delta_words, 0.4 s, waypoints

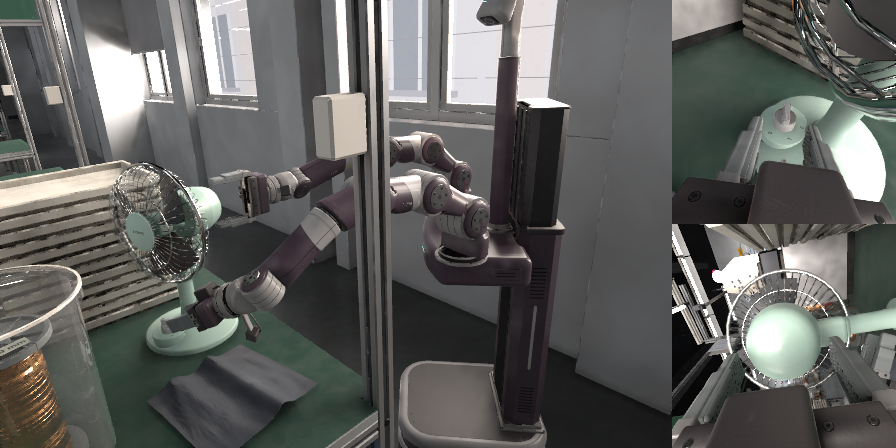R -287 294 982, -75 -1 -66, -1 100 0, 94. L -346 486 806, -84 43 32, 35 0 94, 46. Camera 563, -2 34 94, 100 6 0

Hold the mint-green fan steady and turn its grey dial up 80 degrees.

R right 49 up 1 away 43 tipaway 0 L right 60 up 21 near 19 ccw 2
